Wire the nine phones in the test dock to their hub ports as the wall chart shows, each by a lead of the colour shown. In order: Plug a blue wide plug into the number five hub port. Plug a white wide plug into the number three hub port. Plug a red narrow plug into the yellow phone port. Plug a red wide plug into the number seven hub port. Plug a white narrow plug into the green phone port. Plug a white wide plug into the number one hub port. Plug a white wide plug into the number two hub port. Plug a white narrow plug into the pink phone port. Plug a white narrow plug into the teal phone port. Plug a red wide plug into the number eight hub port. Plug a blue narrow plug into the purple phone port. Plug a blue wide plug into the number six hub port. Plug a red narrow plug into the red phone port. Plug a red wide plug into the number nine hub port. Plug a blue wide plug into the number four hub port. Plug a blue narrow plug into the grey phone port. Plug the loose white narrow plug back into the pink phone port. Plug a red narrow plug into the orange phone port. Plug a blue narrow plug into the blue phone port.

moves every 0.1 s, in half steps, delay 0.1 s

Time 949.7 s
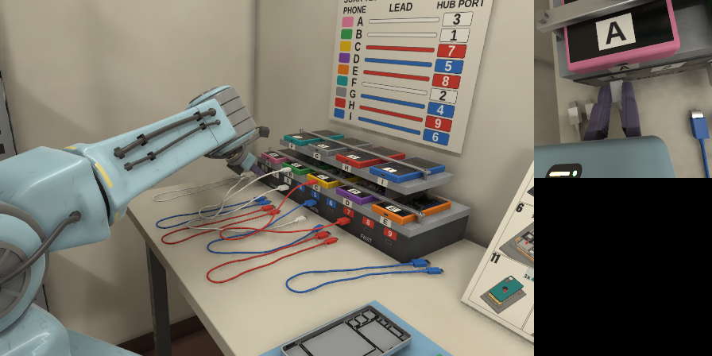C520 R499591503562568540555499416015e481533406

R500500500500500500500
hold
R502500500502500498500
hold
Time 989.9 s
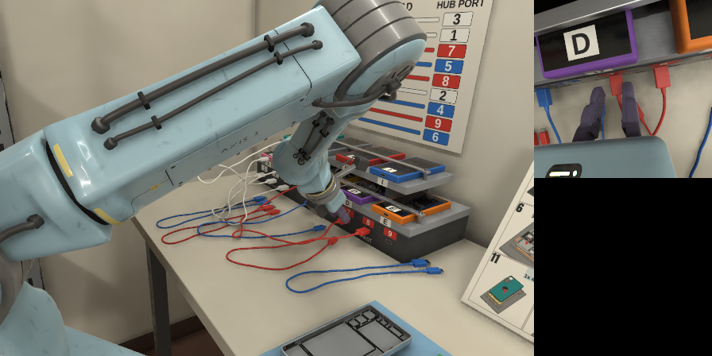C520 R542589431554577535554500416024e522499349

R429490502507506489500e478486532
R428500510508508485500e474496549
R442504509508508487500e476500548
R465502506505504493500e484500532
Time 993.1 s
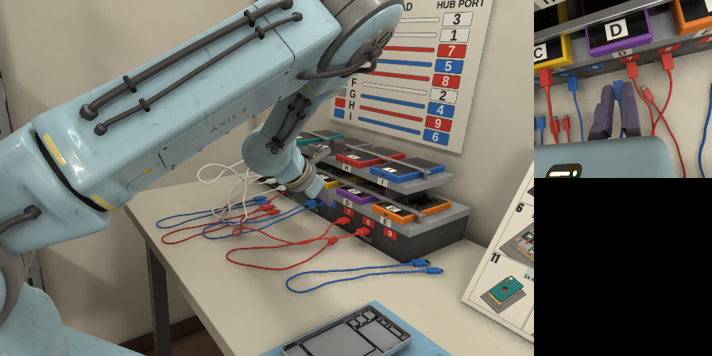C520 R535579432564567538552500415011e517494353

R533496508
R519506510
hold
hold
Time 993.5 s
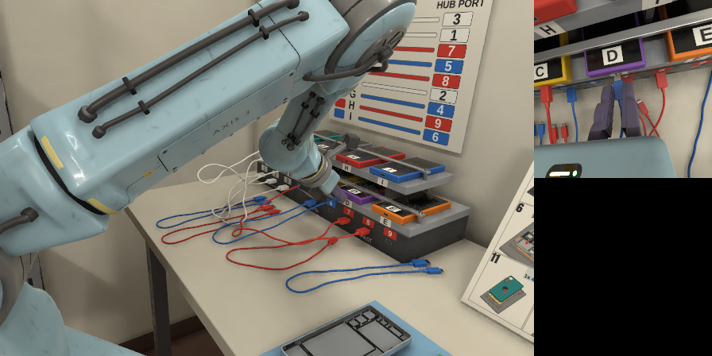C520 R541578433563567540554500416011e519493349

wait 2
R502500500
R504500502
R507500505
R507500507
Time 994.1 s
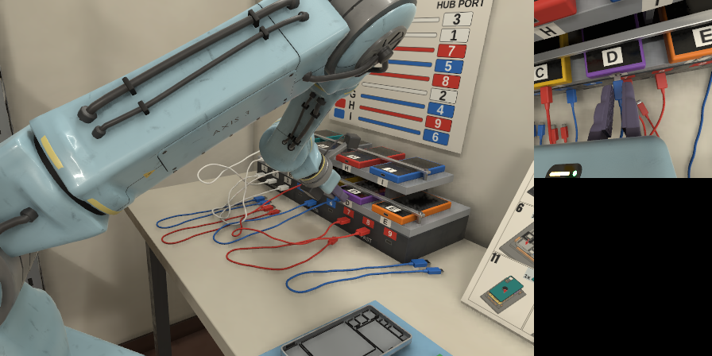C520 R541578433563567540554500416011e519494349

R509500507
R511500507500500500500
R513500508
R515500508
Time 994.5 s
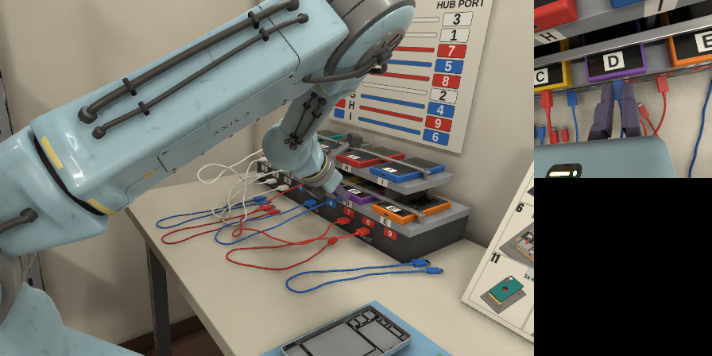C520 R542578434562568540554500416011e519494350

R519500510
R517500510
R502500500
hold
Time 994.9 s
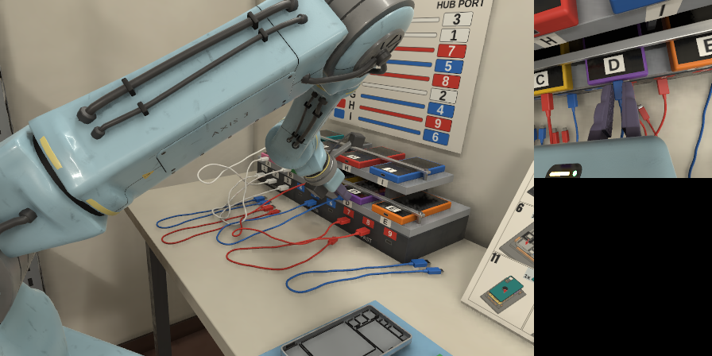C520 R543578435561569539554500416011e519494350

hold
R502500500
hold
hold
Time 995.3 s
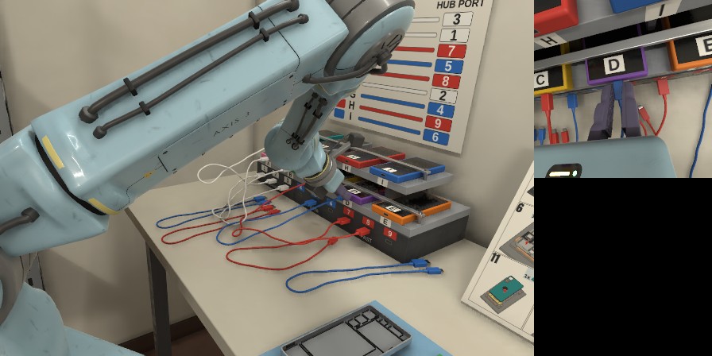C520 R543578435562567540554500416011e519494350

R502500500500500500515
R502500500500500500513
R500500500
hold
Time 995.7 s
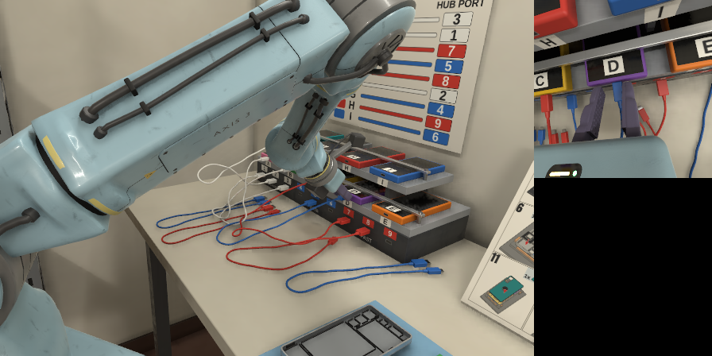C520 R544578435562567540554500416024e519494350

R493492495
R484478486
R486472468500500500507
R504484448500498500500
